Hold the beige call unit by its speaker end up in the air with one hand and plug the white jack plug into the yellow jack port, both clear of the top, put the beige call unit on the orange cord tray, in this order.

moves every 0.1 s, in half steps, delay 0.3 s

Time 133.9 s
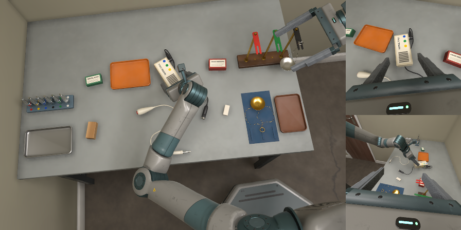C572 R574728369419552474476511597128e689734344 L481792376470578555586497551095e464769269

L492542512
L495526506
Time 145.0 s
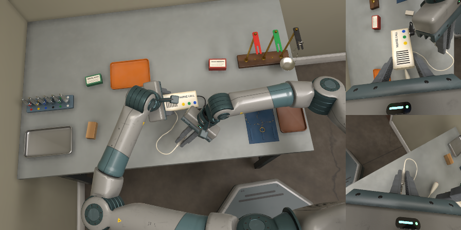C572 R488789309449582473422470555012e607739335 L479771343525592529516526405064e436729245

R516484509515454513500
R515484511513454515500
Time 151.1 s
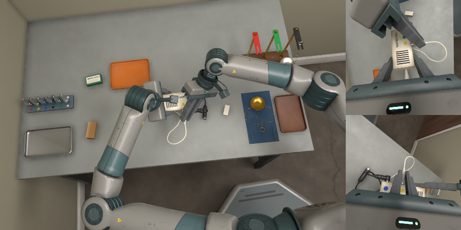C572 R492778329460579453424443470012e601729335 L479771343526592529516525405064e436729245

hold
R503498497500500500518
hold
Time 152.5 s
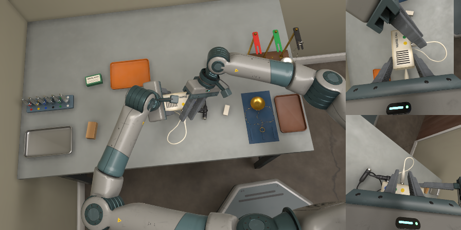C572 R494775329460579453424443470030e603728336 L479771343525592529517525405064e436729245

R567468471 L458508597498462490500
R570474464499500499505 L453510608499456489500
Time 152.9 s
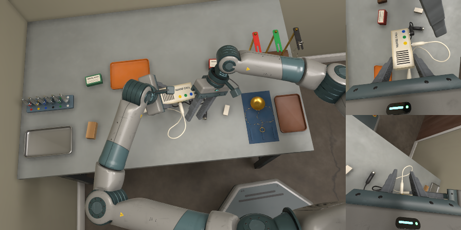C572 R502770327459579454423443471041e611728340 L475772351525592531528524407064e438732250

R560484463 L451512601502450489500
R552488469 L454510599502450489500
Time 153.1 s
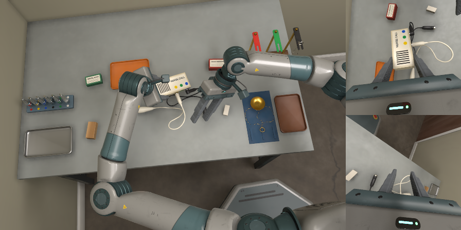C572 R507768324459579454423443471046e617728343 L471773360524591533540522411064e440734256

R537490477 L455510591504450490500
R526492483 L456510587504450490500
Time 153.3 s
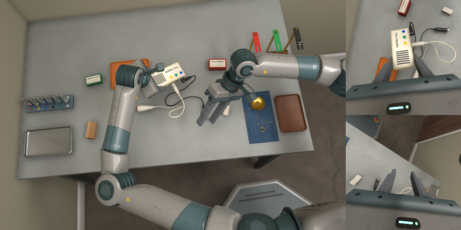C572 R511767322459579454423443471049e623729345 L468774367523591535550520416064e442736262

L459510581505450491500
L461510576507450490500
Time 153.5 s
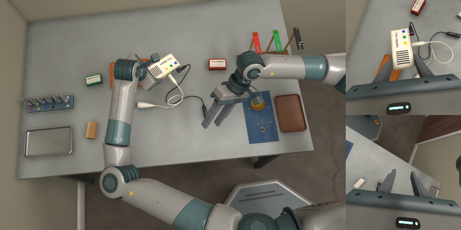C572 R516766319459579454423443471049e627729346 L463776377520590539564518425064e445738267

L465510571507450490500
L465510565508450491500
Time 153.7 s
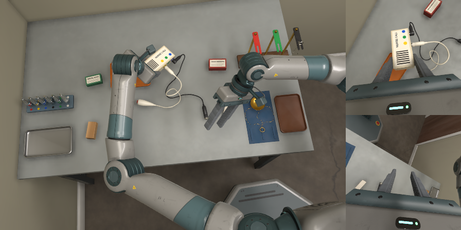C572 R518766318459579454423443471049e629729347 L459777384517589542574516435064e448738272

L468510560507450493500
L469510555507450493500
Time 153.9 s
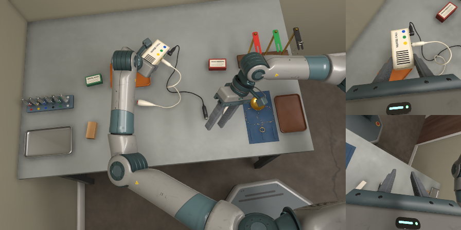C572 R519766318459579454423443471049e630729347 L456779390513588545583515446064e450739276

L470508548507450493500
L471508544508448494500
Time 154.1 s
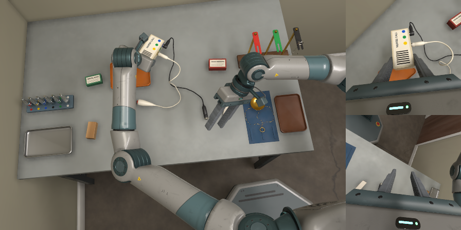C572 R519765318460579454423443471049e630729347 L453780396509587548590513458064e452740280

L474508538510448495500
L476510532510450495500
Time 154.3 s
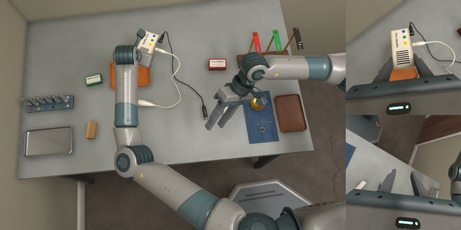C572 R519765318460579454423443471049e629729347 L450781400504587550595511472064e454740283

L479510527510450495500
L480510522510450495500e530520527
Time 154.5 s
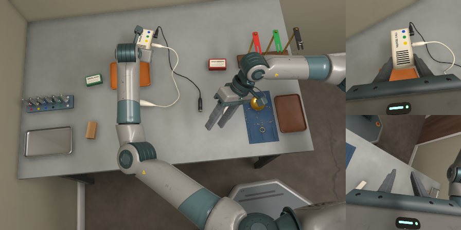C572 R519765318460579454423443471049e629729347 L448782403500586551598510482064e456741285

L482508516508450497500
L482508511510450498500
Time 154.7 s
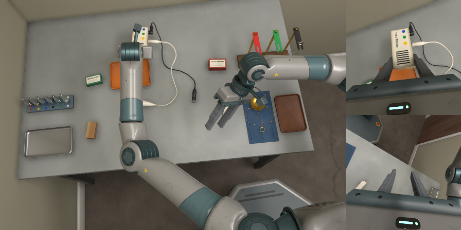C572 R519765318460579454423443471049e629729347 L445783407492585553600509500064e458742287

L486508506508450500500
L486508501508450500500
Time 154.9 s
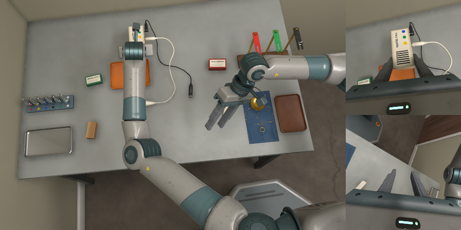C572 R519765317460579454423443471049e629729347 L444784408488584553599508511064e460743289

L490508496508450500500
L491510492508450500500e524510519
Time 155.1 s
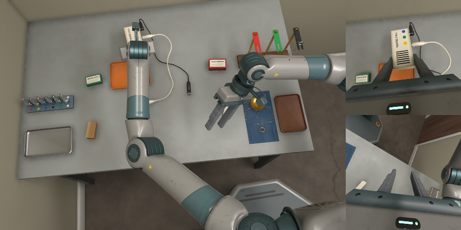C572 R519765318460579454423443471049e629729347 L442786410479583552596506528064e462745290

L491510486507450501500e515498516
L495510482507452501500e505484515
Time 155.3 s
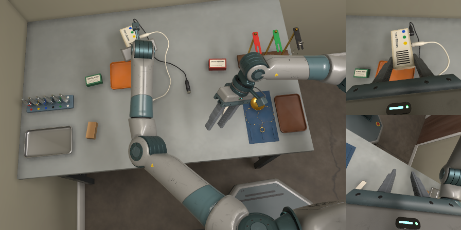C572 R519765317460579454423443471049e629729347 L441787410472582550591505542064e464746291

L495508476507450501500e499476516
L497508470507450501500e499472516
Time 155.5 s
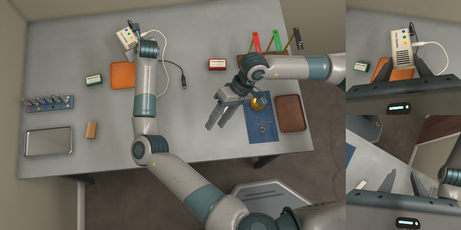C572 R519765318460579454423443471049e629729347 L440788409465581548584504554064e466747293

L500508467507450501500e502472518
L502508462506450503500e504470520
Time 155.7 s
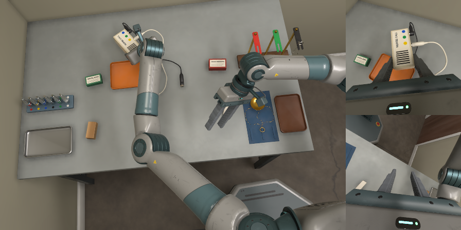C572 R519765318460579454423443471049e629729347 L439790408459580543575503566064e466746294

L505508456504450501500e504468522
L506508452504450501500e505470524
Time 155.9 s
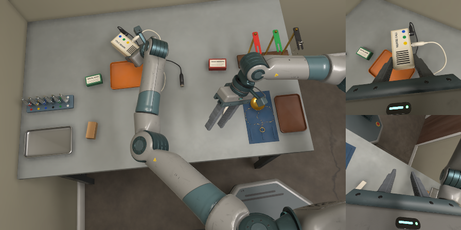C572 R519765317460579454423443471049e629730347 L438791406453579539565502576064e466744294

L507510447503452503500e508474524
L509512446503452503500e512480522
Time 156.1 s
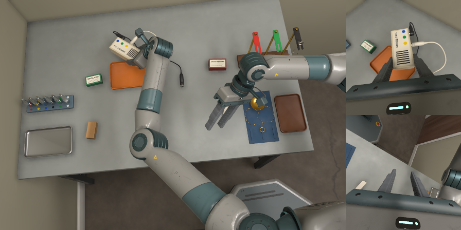C572 R519765317460579454423443471049e629729347 L439792403447578533554501584064e465742296

L509518451501460501500e514488521
L509522460501466501500e518498519
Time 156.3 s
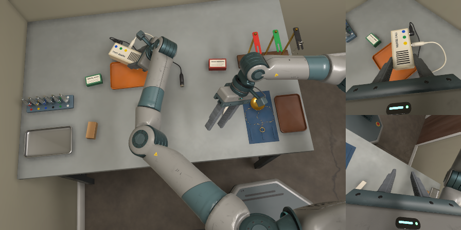C572 R519766318460579454423443471049e629729347 L439793400444578528545501589064e465739297

L507524474501478501500e518506516
L506520484
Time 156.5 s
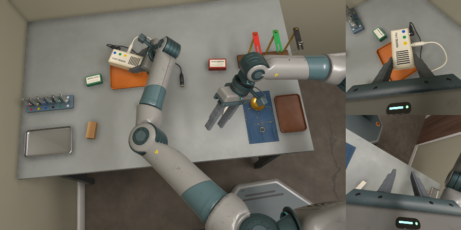C572 R519765318460579454423443471049e629729347 L439794395440578518529500596064e466738298

L504512493
hold
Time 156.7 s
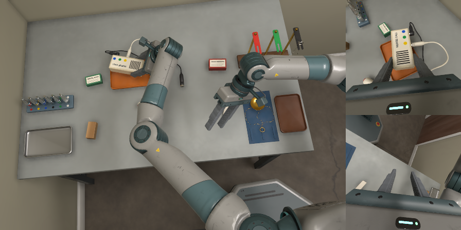C572 R519766317460579454423443471049e629729347 L440796392438578513520500598064e466737299

hold
hold
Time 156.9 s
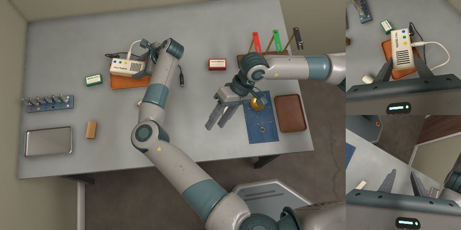C572 R519766318460579454423443471049e629729347 L440798391438577511517500598064e467737300

L503498497500500503500
L503504494
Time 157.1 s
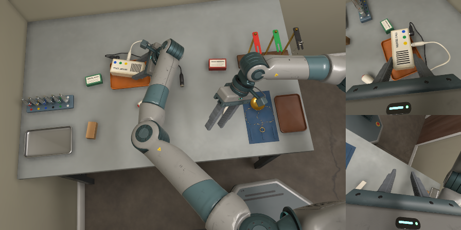C572 R519765317460579454423443471049e629729347 L440799391438577511517500599064e467738300

L504512493
L504518493500500503500e507504507
L504520493499500504500e507500507
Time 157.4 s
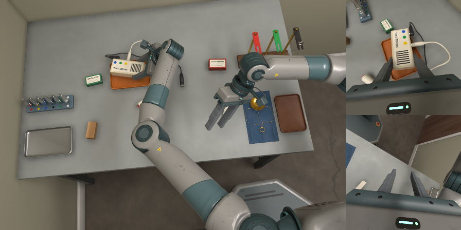C572 R519765317460579454423443471049e629729347 L440799391438577511517500599064e467738300

L503518494e508496510
L503512497500500503500e507498507
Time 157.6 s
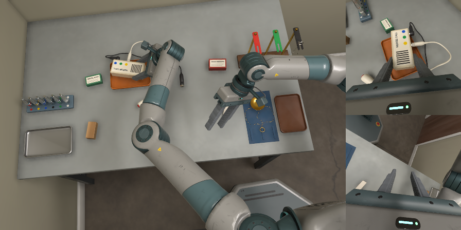C572 R519765318460579454423443471049e629729347 L440801391437577511517500599064e467739299

L503506497
hold
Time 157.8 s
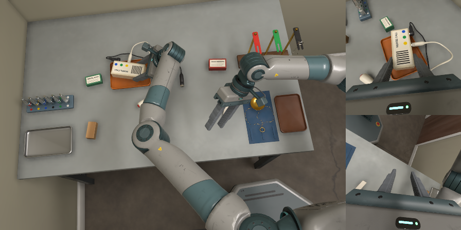C572 R519766318460579454423443471049e629729347 L440803390436576511517500599064e468739300

L503498497
hold
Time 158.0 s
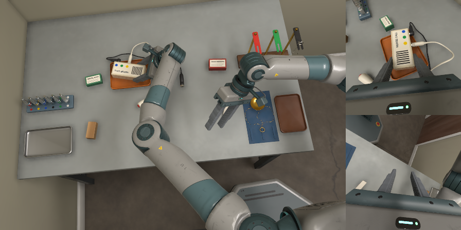C572 R519765318460579454423443471049e629730347 L440804390436576511517501599064e468738300

hold
L501498499500500500514
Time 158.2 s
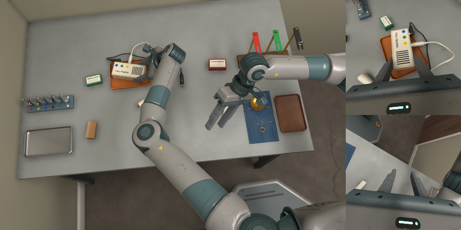C572 R519765317460579454423443471049e629729347 L441805390436576511517500599064e468738300

hold
hold
hold
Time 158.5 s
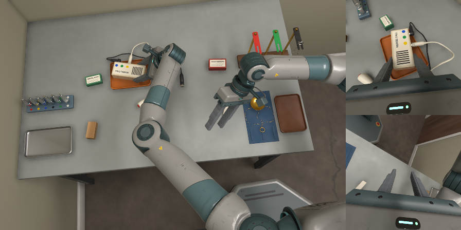C572 R519765317460579454423443471049e629729347 L441805390436576511517500599064e468738300

L503492497500500500503
L506484497
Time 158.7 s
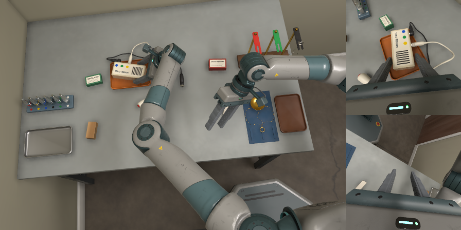C572 R519765317460579454423443471049e629729347 L440805390436576511517500599078e468738300

L510466495500500500507
L515446495
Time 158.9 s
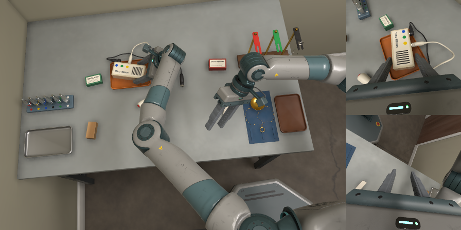C572 R519765317460579454423443471049e629729347 L440805390436576511517500599081e468738300

L523426486501500501508
L531414474
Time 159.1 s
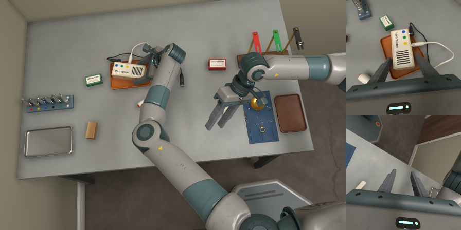C572 R519765317460579454423443471049e629729347 L441804390436576511517500599088e468738300

L539410460500500500506e470456486
L544412445e464446481
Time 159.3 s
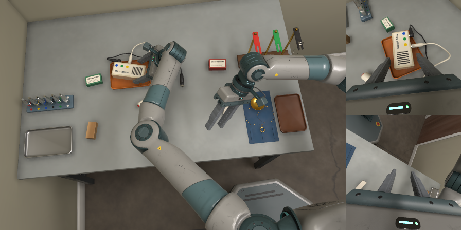C572 R519765318460579454423443471049e629729347 L441801390436576511517500599088e467737300

L544428443e467444483
L534446450e474456484
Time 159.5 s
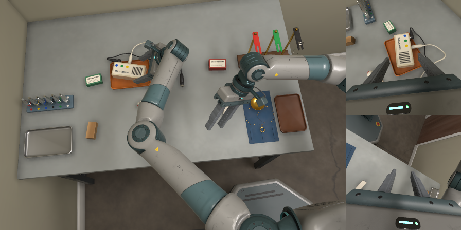C572 R519765318460579453423443471049e629729347 L444793388436576512517499599102e465734299

L524466465e484468491
hold
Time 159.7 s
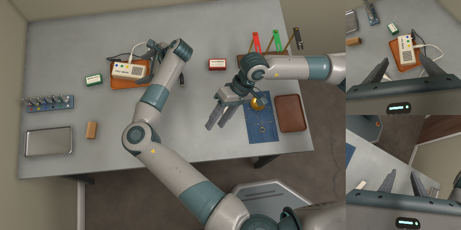C572 R519765317460579453423443471049e629729347 L448786384436576512518499598102e461730297

L507492490499498499503
hold
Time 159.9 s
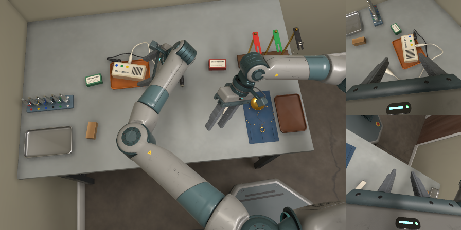C572 R519765317460579453423443471049e629729347 L450782381436576512518499598102e458726295

L503496497500500500500
hold
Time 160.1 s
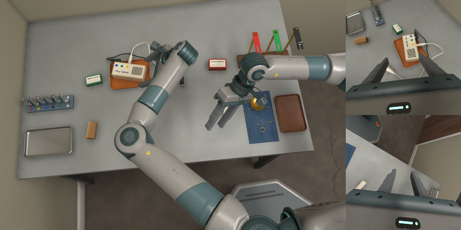C572 R519765317460579453423443471049e629729347 L451781378436576512517499598103e457724294

hold
hold
hold
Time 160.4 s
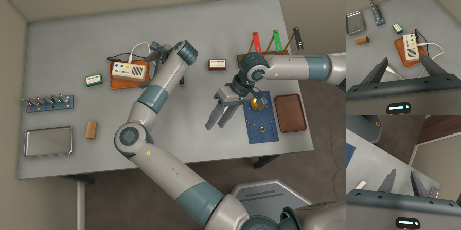C572 R519765318460579454423443471049e629729347 L451781378437576511517500599105e457724294

hold
hold
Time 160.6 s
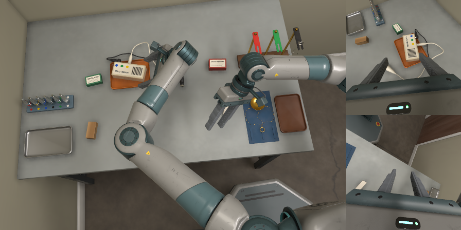C572 R519765317460579454423443471049e629729347 L451781378436576511517500599105e457724294

hold
hold
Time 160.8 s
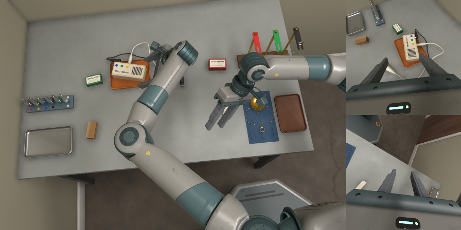C572 R519765317460579454423443471049e629729347 L451781378436576511517500598105e457724294

hold
hold
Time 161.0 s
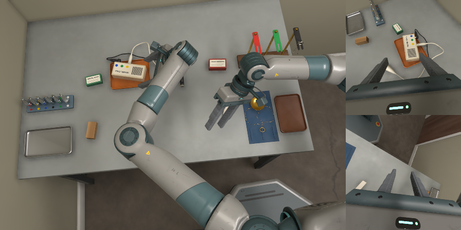C572 R519765317460579454423443471049e629729347 L451781378436576511517500598105e457724294

hold
hold
